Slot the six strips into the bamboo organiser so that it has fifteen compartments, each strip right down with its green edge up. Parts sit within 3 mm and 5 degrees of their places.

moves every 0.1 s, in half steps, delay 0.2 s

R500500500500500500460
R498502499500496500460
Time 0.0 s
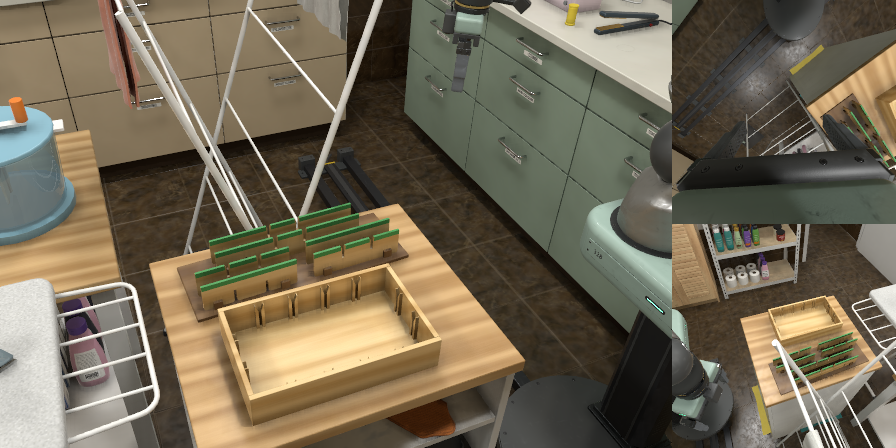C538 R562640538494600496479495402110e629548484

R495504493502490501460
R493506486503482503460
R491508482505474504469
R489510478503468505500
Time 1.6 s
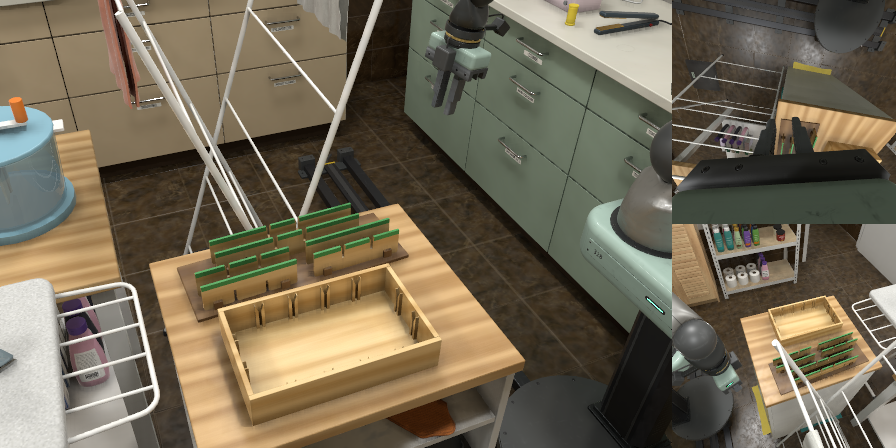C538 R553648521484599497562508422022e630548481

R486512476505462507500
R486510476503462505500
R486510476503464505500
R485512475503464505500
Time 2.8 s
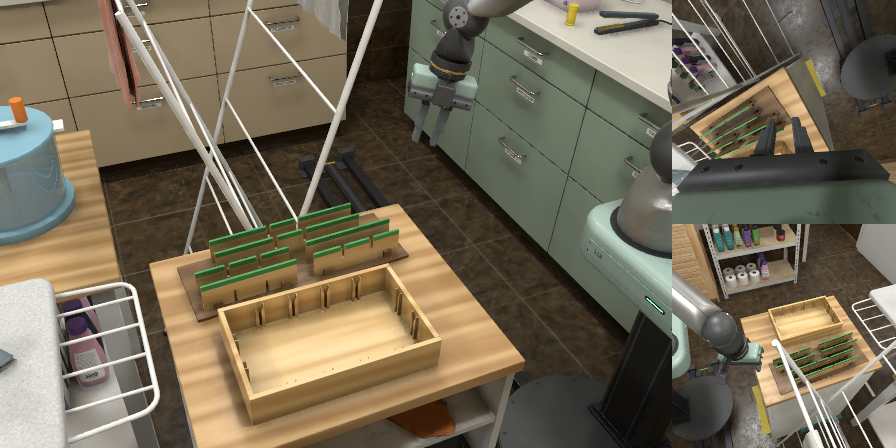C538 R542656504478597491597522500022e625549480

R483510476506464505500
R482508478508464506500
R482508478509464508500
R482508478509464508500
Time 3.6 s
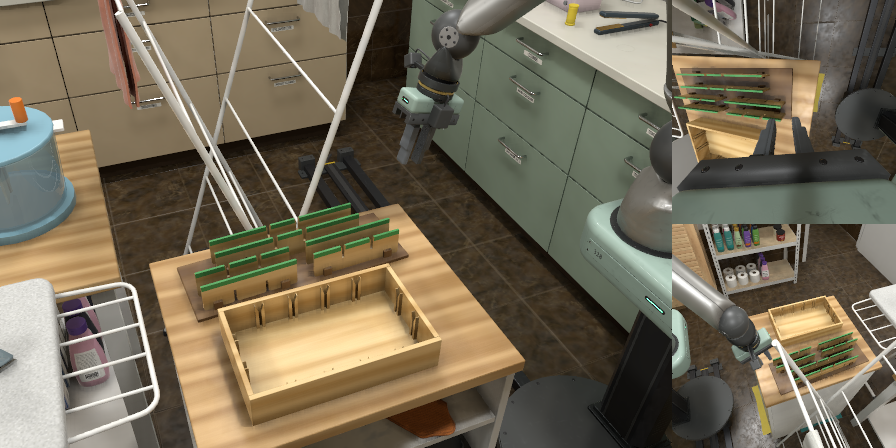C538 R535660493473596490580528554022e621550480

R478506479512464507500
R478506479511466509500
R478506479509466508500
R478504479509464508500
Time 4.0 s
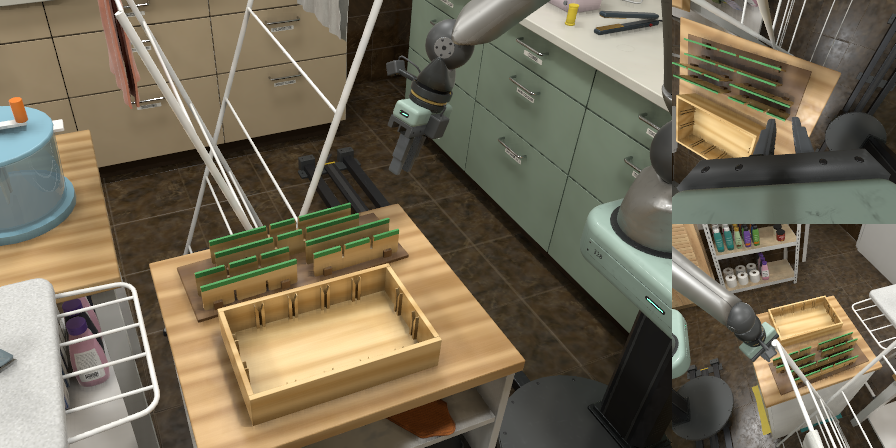C538 R531661489470595490563527573022e619550480

R478504479511466509500
R477504478511466509500
R475504480511464506500
R475504480511464506500
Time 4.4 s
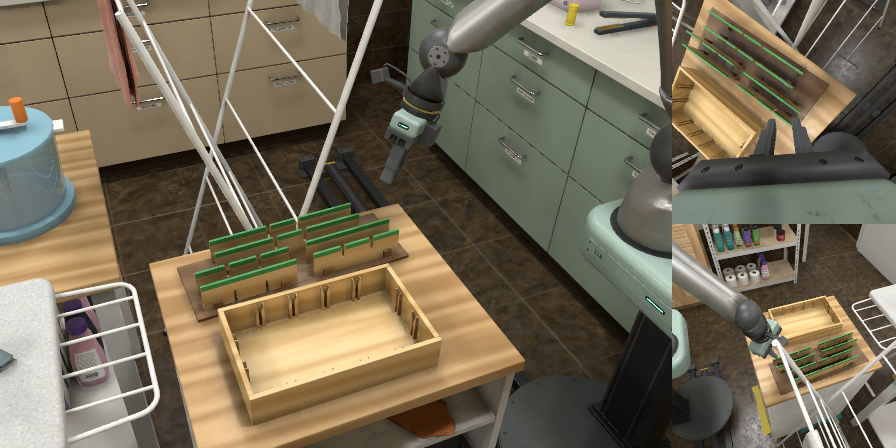C538 R525662484467594489536523590022e615552480

R477506481511466509500
R478506479511466509500
R477506478509464508500
R477508478509464508500
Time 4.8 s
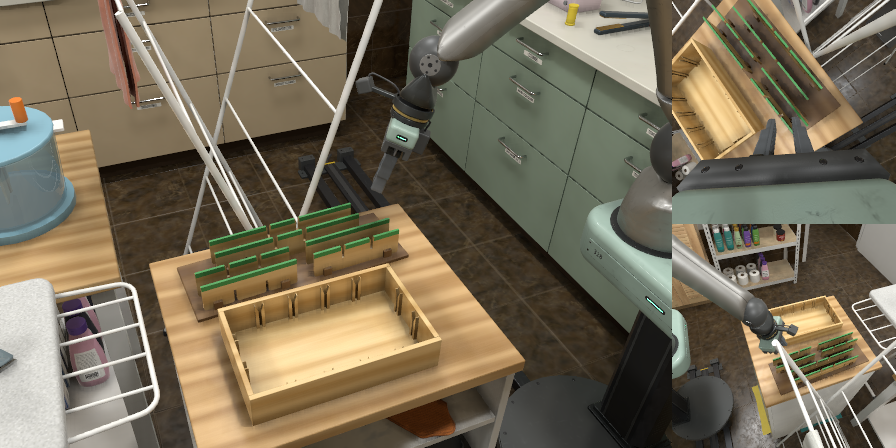C538 R520663479465593488509516598022e611553481

R477510481511466509500
R475510480511466509500
R477514478509466508500
R478518479509468508500
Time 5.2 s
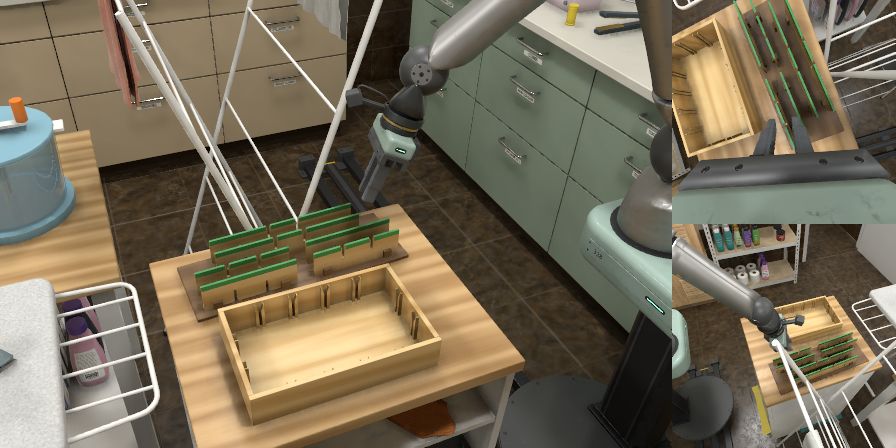C538 R515665475463592486485509598022e608555482

R483520483509472508500
R487522487506478505500
R492526491503488503500
R497520497502494501500
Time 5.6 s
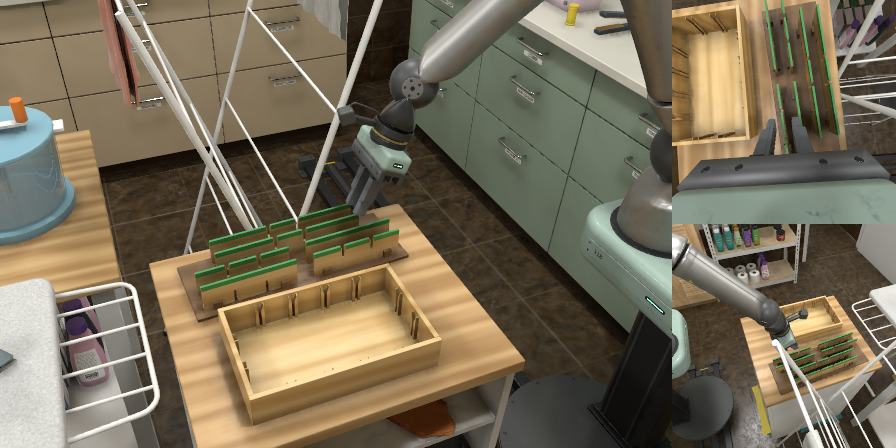C538 R511670471462591483461501592022e602558485

hold
hold
hold
R500504500
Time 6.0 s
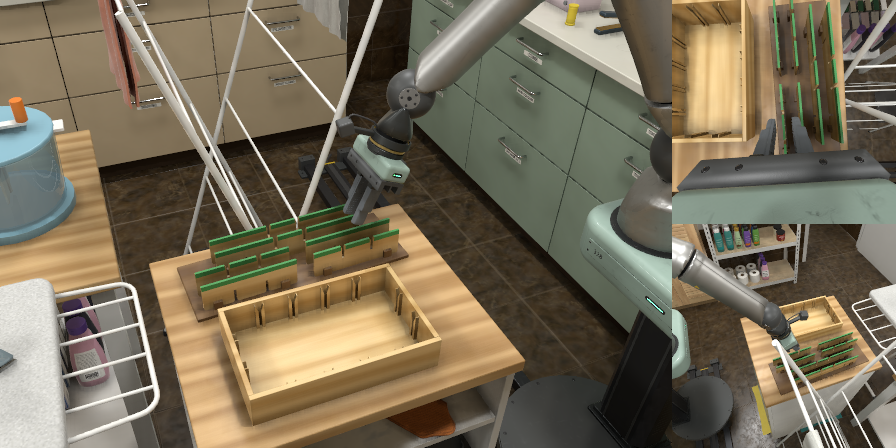C538 R510672470462591483458500591022e600559486

R503526500
R507550498
R507566498
R506570499
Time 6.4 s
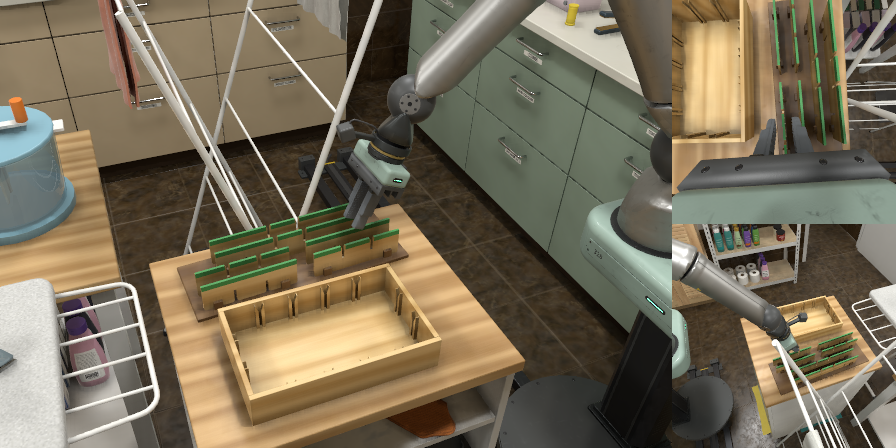C538 R511678470462591483458500591022e597561487

R503558500
R500538500
R500518500
hold
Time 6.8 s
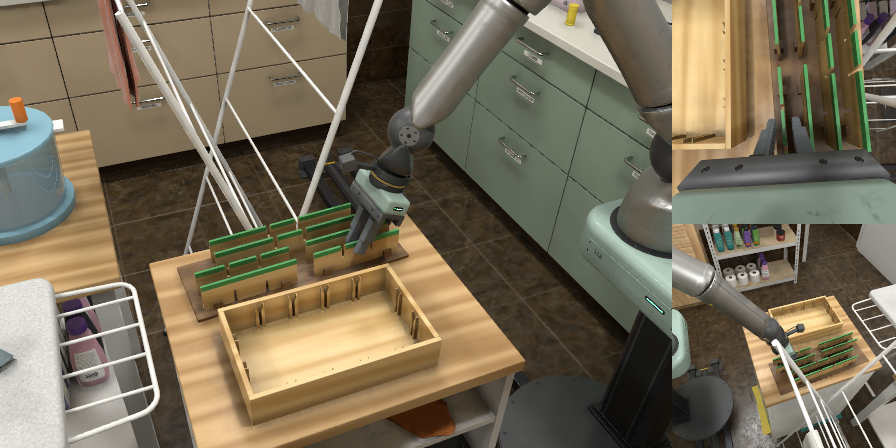C538 R512690470462591483458500591022e590567490

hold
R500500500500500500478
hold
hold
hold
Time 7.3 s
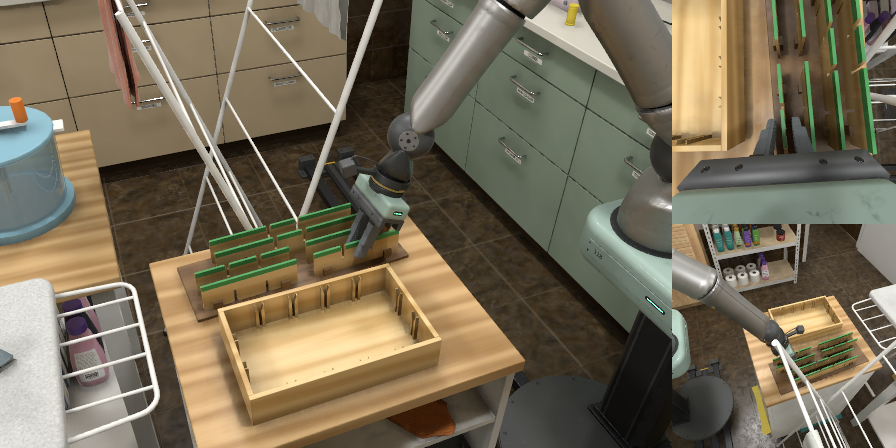C538 R512691470462591483458500591003e589567490

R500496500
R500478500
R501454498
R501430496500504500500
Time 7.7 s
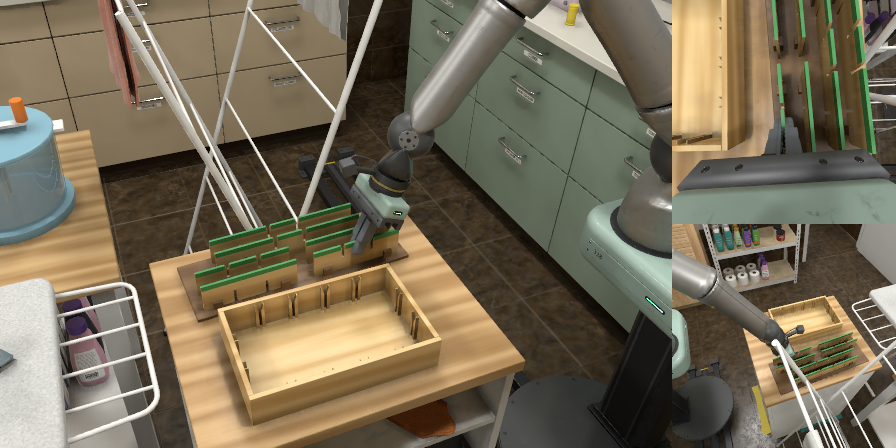C538 R512690470462591483458500591003e590567490

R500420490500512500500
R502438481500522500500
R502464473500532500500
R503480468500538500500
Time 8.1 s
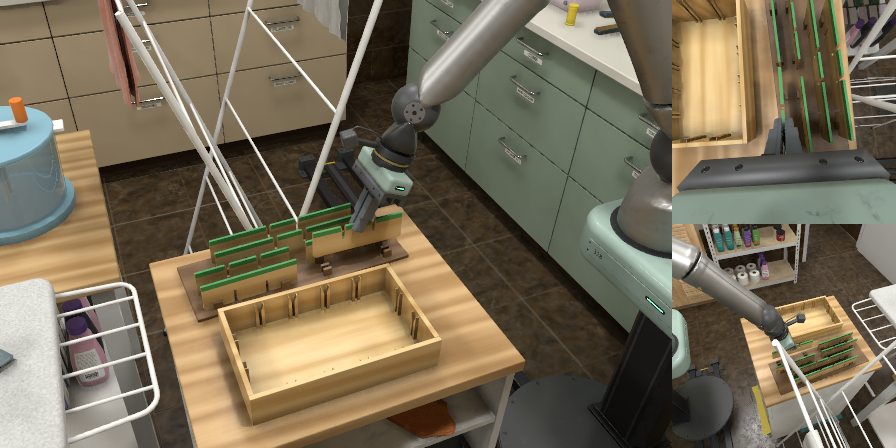C538 R512675469461591485465500593003e598560485

R504486467501538498500
R503492468501538498500
R503496468500538500500
R505498468500538500500
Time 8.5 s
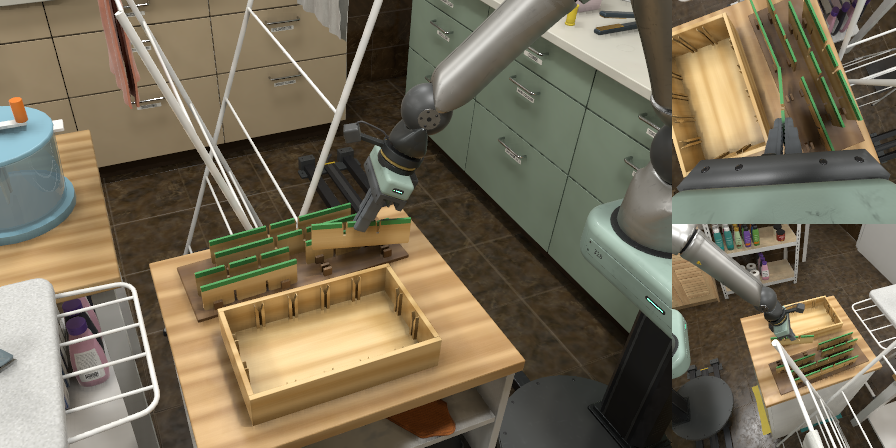C538 R513671462459591496491500600003e603557469

R505500468502538501500
R504500467502536501500
R505500468500536500500
R505502468500538500500
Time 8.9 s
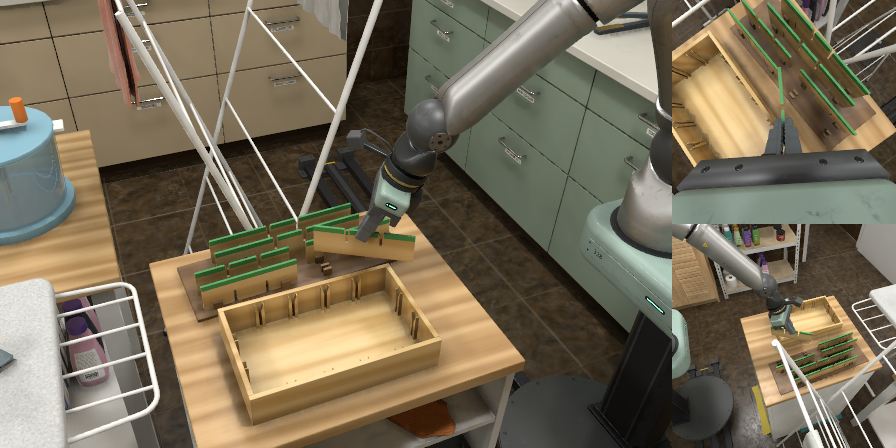C538 R514671454459591510523500597003e607559450

R505502465500538500500e506520443
R507502467500538500500
R507502469500538500500
R507502467500538500500
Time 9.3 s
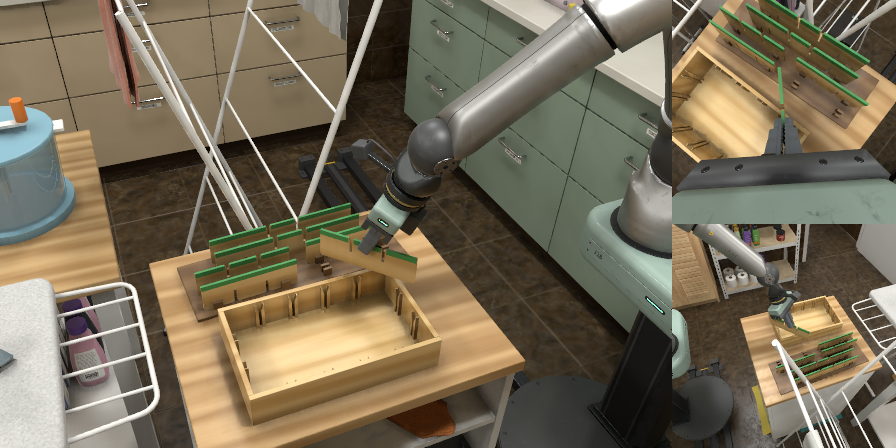C538 R515671447463591519547500588003e608562440

R507502467500538500500
R507504467500536500500
R507506467500536500500
R507506467501538498500
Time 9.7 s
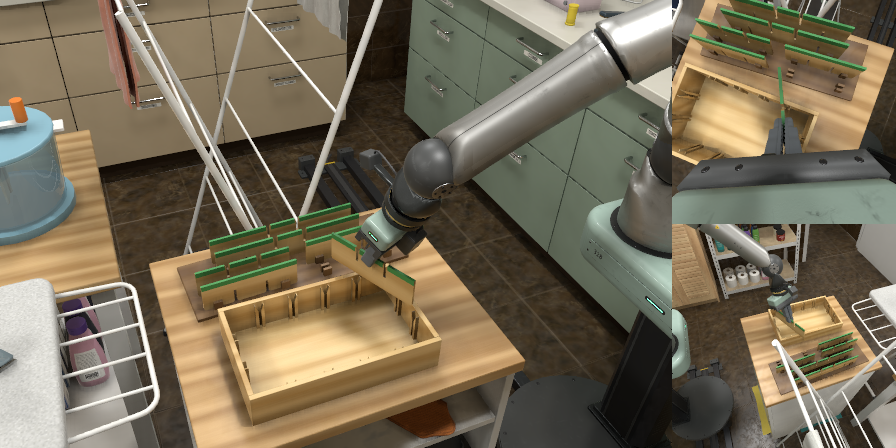C538 R517671440471591530573500569003e609568426

R508508468501536498500
R507510469500532500500
R506512474500528500500
R504514483500520500500
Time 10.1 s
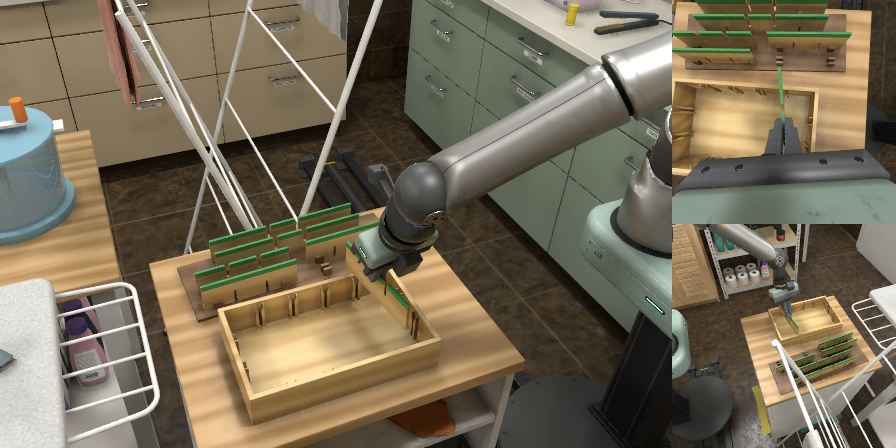C538 R518673432481591537589500546003e608576417

R502516491500510500500
R501510498500504500500
R500504500
R500500500
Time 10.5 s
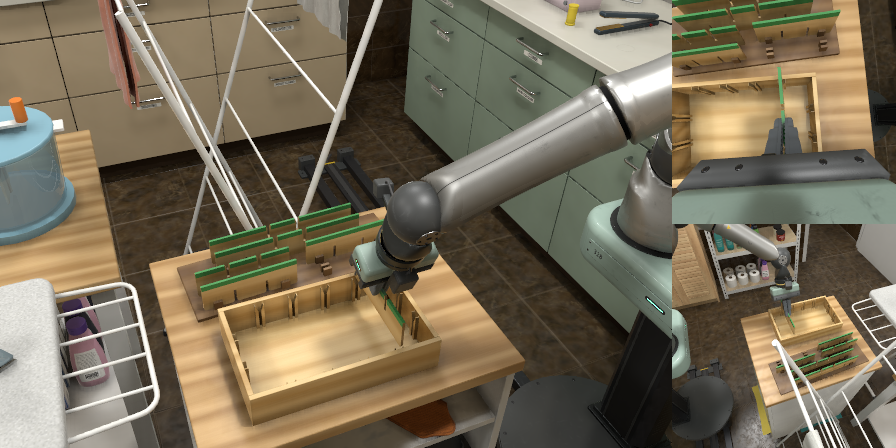C538 R519676430485591539593500537003e607579414

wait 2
R499496502502500501500
R499494502503500503500
R499490504507500504500
R498488506512500505500
